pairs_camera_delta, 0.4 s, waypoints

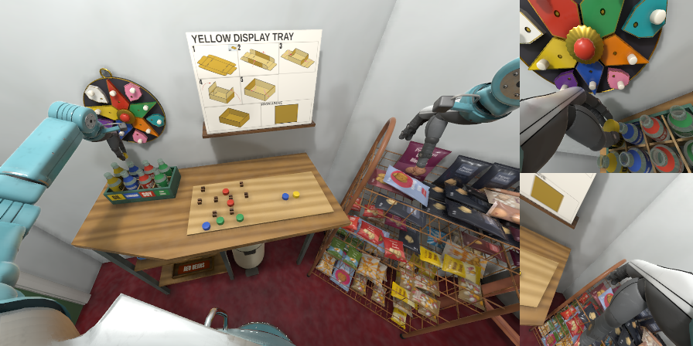R 382 -63 432, 0 72 70, 26 -67 69, 96, tips 15 -12 123, 21 106 124, 4 106 125. L -519 -70 653, 1 72 69, 52 59 -62, 21, tips 15 -28 124, 21 -66 125, 4 -64 125. Base. Camera 594, 0 -72 -70

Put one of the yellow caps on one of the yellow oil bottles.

R: position x=+0 y=+0 z=+0 | L: position x=-61 y=+6 z=+12 rotation rx=+0.0 ry=-11.8 rz=-10.6 grip=-15 thumb thumb_x=+0 thumb_y=-9 thumb_z=-2 index index_x=+0 index_y=+6 index_z=-2 middle middle_x=+0 middle_y=+4 middle_z=-1 | base forward=+0 left=+0 turn_left=+0.0
